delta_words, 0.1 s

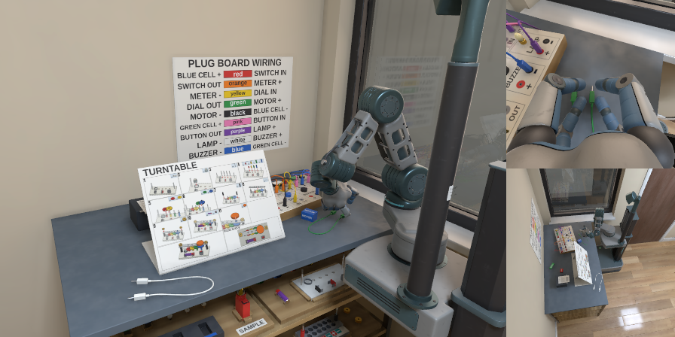R 338 554 1215, 46 65 61, 29 54 -79, 30, tips 0 -25 157, 25 0 157, 0 25 158, -25 0 157. Base. Camera 610, 1 33 94, 100 -2 0

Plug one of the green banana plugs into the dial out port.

R down 2 tipaway 0i500500500m500500500r500500499 B500500500
